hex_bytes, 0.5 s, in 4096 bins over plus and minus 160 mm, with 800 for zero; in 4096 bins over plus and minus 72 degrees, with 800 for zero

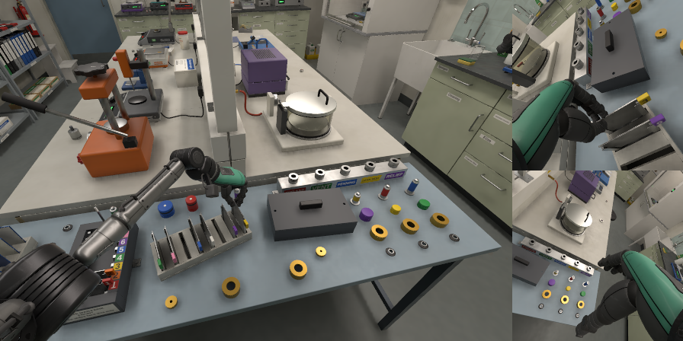R 399 102 358, 0 100 0, -4 0 100, 96, tips 15 -12 123, 21 106 124, 4 106 125, -13 107 122, -28 104 102. L -62 545 483, 0 100 1, -87 0 -49, 0, tips 15 -38 125, 24 -52 126, 7 -53 126, -10 -41 66, -21 -39 59. Base. Head -2 41. Camera 649, 0 66 75, 100 0 0

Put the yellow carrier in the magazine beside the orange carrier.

8008008008008008000008008008008008008008008008008008008008008008007F489828A7FB805777FFF80E75A7B67E18637DF7FB85B7DA8018017CA80D8007C5800800800800800
